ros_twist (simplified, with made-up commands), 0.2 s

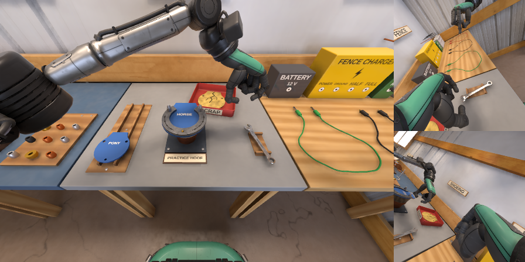R 422 -406 242, 52 40 -75, 60 45 66, 0, tips 21 44 80, 17 47 124, 6 44 74, -10 40 67, -22 39 60. L 486 -132 162, -16 -9 -98, -21 98 -5, 20, tips 17 -21 107, 17 -69 108, 6 -43 74, -10 -40 66, -22 -39 60. Base. Head 0 34. Camera 183 -1 373, 68 0 -73, 0 -100 0

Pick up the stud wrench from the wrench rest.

right_twist: {linear: {x: 0.000, y: 0.000, z: 0.000}, angular: {x: 0.00, y: 0.00, z: 0.00}}
right_gripper: {position: 0.000}
right_thumb: {thumb_x: 0.000, thumb_y: 0.000, thumb_z: 0.000}
right_index: {index_x: 0.000, index_y: 0.000, index_z: 0.000}
right_middle: {middle_x: 0.000, middle_y: 0.000, middle_z: 0.000}
right_ring: {ring_x: 0.000, ring_y: 0.000, ring_z: 0.000}
right_little: {little_x: 0.000, little_y: 0.000, little_z: 0.000}
left_twist: {linear: {x: -0.003, y: -0.130, z: -0.193}, angular: {x: 0.11, y: 0.09, z: -0.08}}
left_gripper: {position: 0.015}
left_thumb: {thumb_x: -0.003, thumb_y: -0.001, thumb_z: -0.004}
left_index: {index_x: 0.005, index_y: 0.038, index_z: -0.015}
left_middle: {middle_x: 0.000, middle_y: 0.000, middle_z: -0.013}
left_ring: {ring_x: -0.002, ring_y: -0.002, ring_z: -0.016}
left_little: {little_x: 0.008, little_y: -0.004, little_z: -0.009}
cmd_vel: {linear: {x: 0.000, y: 0.000}, angular: {z: 0.00}}
head: {pan: 0.00, tilt: 0.00}
